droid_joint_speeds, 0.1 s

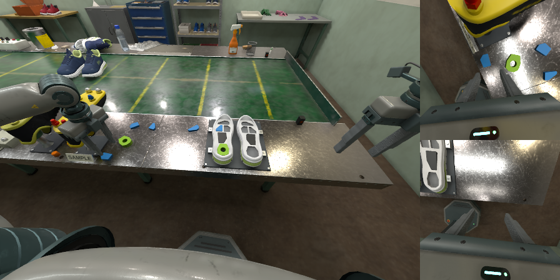R joints -44 110 58 125 -72 91 -129, 440 -392 208, 0 0 -100, 0 -100 0, 88. L joints 98 85 -98 126 -95 93 -59, 425 493 86, 2 11 -99, 98 -19 0, 57. Torso joints 712. Base. Head 8 49. Camera 130 11 548, 64 9 -76, 14 -99 0

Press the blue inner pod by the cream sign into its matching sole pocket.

[0.00, 0.00, 0.00, 0.00, 0.00, 0.00, 0.00, 0.31, -0.12, 0.06, -0.02, -0.05, -0.13, -0.08, 0.12, 0.55, 0.000, 0.000, 0.000, 0.00, 0.00, 0.00]
